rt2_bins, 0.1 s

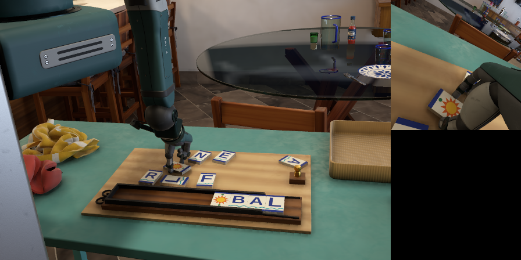R 525 214 24, -2 21 -98, 99 11 0, 25, tips 14 18 124, 15 71 125, 6 44 68. Base. Camera -256 -573 590, 68 62 -39, 65 -76 -7

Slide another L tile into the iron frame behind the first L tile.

0 129 131 128 145 128 112 228 128 128 128 128 128 128 128 128 128 128 128 128
